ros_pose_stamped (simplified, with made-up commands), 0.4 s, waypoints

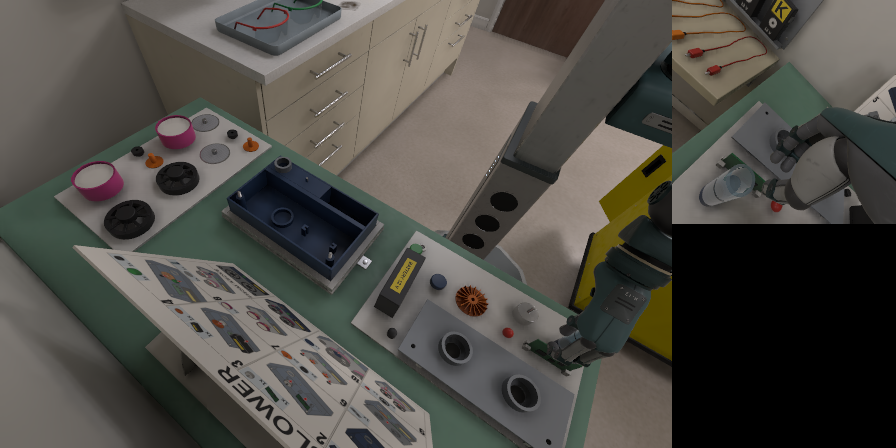R 36 -474 86, -1 5 -100, -6 -100 -5, 19, tips 15 30 124, 24 63 126, 6 64 126. Base. Camera -208 -796 563, -27 51 -81, 84 54 6
pose: {position: {x: 0.0361, y: -0.4742, z: 0.0861}, orientation: {x: -0.999, y: 0.028, z: 0.008, w: 0.025}}
gripper: {position: 0.0192}
thumb: {thumb_x: 0.0152, thumb_y: 0.0295, thumb_z: 0.1244}
index: {index_x: 0.0240, index_y: 0.0634, index_z: 0.1255}
middle: {middle_x: 0.0060, middle_y: 0.0641, middle_z: 0.1255}
base: {forward: 0.0000, left: 0.0000, turn_left: 0.000}

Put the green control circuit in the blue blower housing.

pose: {position: {x: 0.0363, y: -0.4743, z: 0.0448}, orientation: {x: -0.998, y: 0.028, z: 0.007, w: 0.048}}
gripper: {position: 0.0191}
thumb: {thumb_x: 0.0152, thumb_y: 0.0294, thumb_z: 0.1245}
index: {index_x: 0.0239, index_y: 0.0630, index_z: 0.1250}
middle: {middle_x: 0.0060, middle_y: 0.0643, middle_z: 0.1256}
base: {forward: 0.0001, left: 0.0000, turn_left: 0.000}
